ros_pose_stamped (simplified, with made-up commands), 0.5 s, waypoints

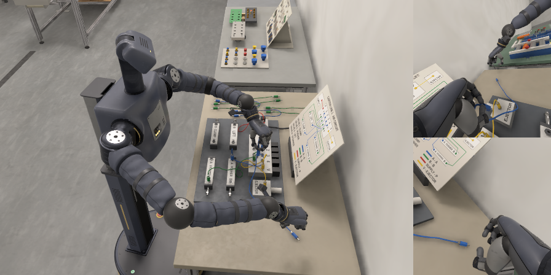R 693 -140 116, 7 9 -99, 84 53 11, 13, tips 18 27 107, 18 67 108, 6 43 74, -10 41 66, -21 39 60. L 506 149 192, 8 -38 -92, -81 51 -28, 0, tips 18 -36 106, 19 -55 108, 7 -45 63, -11 -43 56, -22 -42 51. Base. Camera 649 -961 1250, -24 71 -66, 96 29 -4
right_pose: {position: {x: 0.6925, y: -0.1396, z: 0.1164}, orientation: {x: 0.480, y: 0.875, z: 0.057, w: 0.007}}
right_gripper: {position: 0.0133}
right_thumb: {thumb_x: 0.0178, thumb_y: 0.0268, thumb_z: 0.1069}
right_index: {index_x: 0.0177, index_y: 0.0668, index_z: 0.1081}
right_middle: {middle_x: 0.0065, middle_y: 0.0434, middle_z: 0.0740}
right_ring: {ring_x: -0.0098, ring_y: 0.0407, ring_z: 0.0658}
right_little: {little_x: -0.0215, little_y: 0.0393, little_z: 0.0597}
left_pose: {position: {x: 0.5059, y: 0.1485, z: 0.1921}, orientation: {x: 0.457, y: -0.867, z: 0.189, w: 0.054}}
left_gripper: {position: 0.0000}
left_thumb: {thumb_x: 0.0177, thumb_y: -0.0365, thumb_z: 0.1063}
left_index: {index_x: 0.0186, index_y: -0.0549, index_z: 0.1082}
left_middle: {middle_x: 0.0066, middle_y: -0.0447, middle_z: 0.0633}
left_ring: {ring_x: -0.0106, ring_y: -0.0426, ring_z: 0.0565}
left_little: {little_x: -0.0218, little_y: -0.0419, little_z: 0.0513}
base: {forward: 0.0000, left: 0.0000, turn_left: 0.000}

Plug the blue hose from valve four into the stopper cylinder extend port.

right_pose: {position: {x: 0.7367, y: -0.1354, z: 0.0393}, orientation: {x: 0.388, y: 0.915, z: 0.039, w: 0.109}}
right_index: {index_x: 0.0177, index_y: 0.0669, index_z: 0.1081}
right_middle: {middle_x: 0.0065, middle_y: 0.0435, middle_z: 0.0737}
right_little: {little_x: -0.0211, little_y: 0.0391, little_z: 0.0592}
left_pose: {position: {x: 0.5082, y: 0.1699, z: 0.1897}, orientation: {x: 0.457, y: -0.867, z: 0.189, w: 0.054}}
left_thumb: {thumb_x: 0.0178, thumb_y: -0.0414, thumb_z: 0.1041}
left_index: {index_x: 0.0190, index_y: -0.0500, index_z: 0.1052}
left_middle: {middle_x: 0.0066, middle_y: -0.0447, middle_z: 0.0631}
left_ring: {ring_x: -0.0108, ring_y: -0.0427, ring_z: 0.0562}
left_little: {little_x: -0.0213, little_y: -0.0420, little_z: 0.0513}
